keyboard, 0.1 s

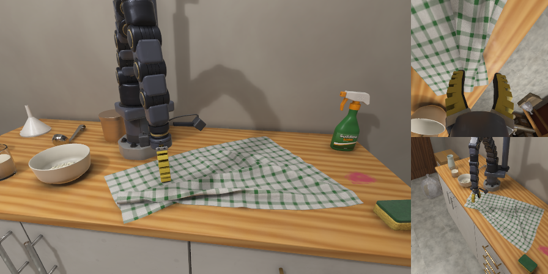R -98 290 428, 4 100 -2, 23 -3 -97, 50. Camera 1297, 0 43 90, 100 0 0

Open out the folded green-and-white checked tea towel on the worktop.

> a23 r1 s2 i1 e1 j1 x2
